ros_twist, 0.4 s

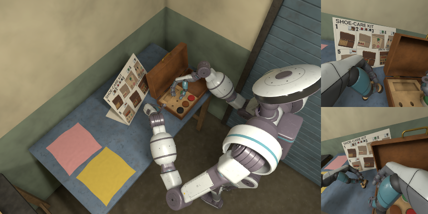R 553 -97 196, -13 68 -72, 96 -10 -26, 40, tips 21 28 153, 30 88 154, 6 89 154. L 636 27 120, -4 -65 -76, -99 -8 12, 2, tips 22 -47 153, 30 -67 154, 5 -70 154. Base. Camera 105 748 1608, 30 -43 -85, -83 -56 0

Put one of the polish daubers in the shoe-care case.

right_twist: {linear: {x: 0.073, y: 0.146, z: 0.027}, angular: {x: 0.54, y: 0.20, z: -0.17}}
right_gripper: {position: 0.040}
right_thumb: {thumb_x: 0.000, thumb_y: 0.000, thumb_z: 0.000}
right_index: {index_x: 0.000, index_y: 0.000, index_z: 0.000}
right_middle: {middle_x: 0.000, middle_y: 0.000, middle_z: 0.000}
left_twist: {linear: {x: 0.005, y: 0.085, z: 0.044}, angular: {x: -0.65, y: 0.08, z: 0.11}}
left_gripper: {position: 0.000}
left_thumb: {thumb_x: 0.000, thumb_y: 0.000, thumb_z: 0.000}
left_index: {index_x: 0.000, index_y: 0.000, index_z: 0.000}
left_middle: {middle_x: 0.000, middle_y: 0.000, middle_z: 0.000}
cmd_vel: {linear: {x: 0.000, y: 0.000}, angular: {z: 0.000}}
